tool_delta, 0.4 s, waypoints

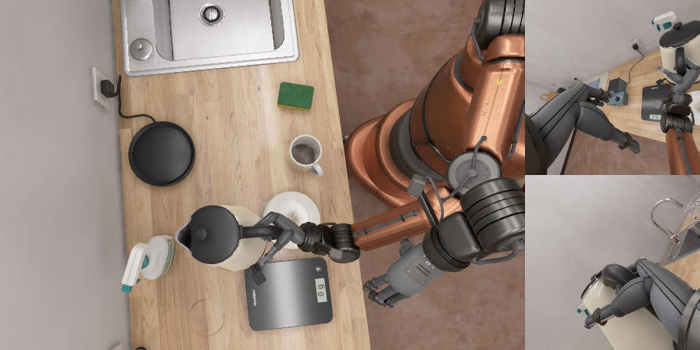R -14 826 -22, -85 -27 -46, -44 -12 89, 26, tips 13 -11 103, 15 27 67, 5 30 59, -8 28 53. L 208 655 -57, 0 100 0, 63 0 78, 81, tips 13 10 103, 18 -89 104, 3 -89 105, -11 -90 102. Camera 1086, 1 99 14, 100 -1 0

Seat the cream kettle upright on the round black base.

R501520504504502499501t500500500i499500500m500502494r500502497 L499501499500500500500
